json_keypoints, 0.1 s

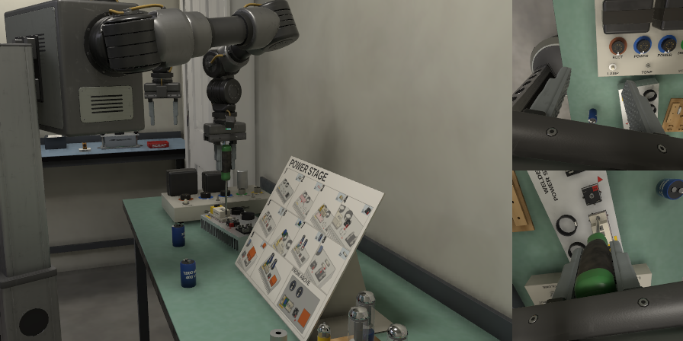R 458 -27 206, 0 0 -100, -97 23 0, 29. L 439 271 311, 0 0 -100, 82 -57 0, 60. Base. Camera -441 -1248 490, 63 76 -19, 77 -64 -1
{"right": {"points": [458.0, -27.4, 326.2, 481.6, -33.1, 206.2, 434.0, -21.7, 206.3]}, "left": {"points": [438.8, 270.9, 431.2, 471.8, 248.2, 311.2, 405.9, 294.0, 311.2]}, "base": [0.0, 0.0, 0.000]}

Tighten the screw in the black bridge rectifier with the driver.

{"right": {"points": [456.5, -29.6, 337.1, 467.2, -27.7, 217.2, 447.2, -31.1, 217.0]}, "left": {"points": [437.9, 271.1, 431.4, 471.1, 248.3, 311.5, 405.2, 294.2, 311.4]}, "base": [-0.1, 0.0, 0.000]}
